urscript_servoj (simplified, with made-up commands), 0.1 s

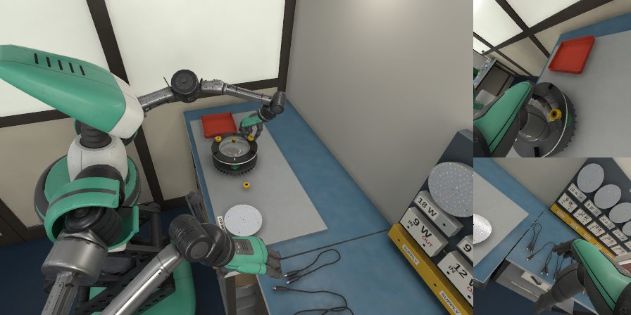R joints 113 110 -71 132 -87 79 -157, 388 -391 1017, 0 0 -100, 100 0 0, 96, tips 15 -12 123, 21 106 124, 4 106 125, -13 107 122, -28 104 102. L joints 120 8 -129 45 118 -115 163, 592 198 907, 0 1 -100, 74 -67 -1, 18, tips 16 -30 124, 24 -63 125, 6 -64 126, -10 -42 56, -22 -42 51. Torso joints 168. Base. Camera 296 -664 1605, 19 72 -67, 96 -27 -1
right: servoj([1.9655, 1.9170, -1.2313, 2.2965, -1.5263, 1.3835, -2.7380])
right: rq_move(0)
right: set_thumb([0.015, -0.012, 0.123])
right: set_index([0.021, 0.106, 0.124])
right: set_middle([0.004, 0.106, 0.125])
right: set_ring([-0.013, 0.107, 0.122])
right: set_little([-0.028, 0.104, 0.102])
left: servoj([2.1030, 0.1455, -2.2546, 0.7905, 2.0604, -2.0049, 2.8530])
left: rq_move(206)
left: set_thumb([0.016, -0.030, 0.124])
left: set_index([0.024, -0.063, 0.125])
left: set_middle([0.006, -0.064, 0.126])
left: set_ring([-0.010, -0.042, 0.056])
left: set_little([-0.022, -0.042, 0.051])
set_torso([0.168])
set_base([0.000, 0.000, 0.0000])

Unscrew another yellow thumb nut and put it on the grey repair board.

right: servoj([1.9639, 1.9186, -1.2253, 2.2976, -1.5232, 1.3850, -2.7381])
left: servoj([2.2234, 0.2191, -2.2716, 1.0826, 1.9152, -1.8682, 2.6182])
left: rq_move(202)
left: set_thumb([0.016, -0.029, 0.124])
left: set_index([0.024, -0.064, 0.125])
left: set_middle([0.006, -0.065, 0.126])
left: set_little([-0.021, -0.041, 0.052])
set_base([0.000, 0.000, 0.0004])
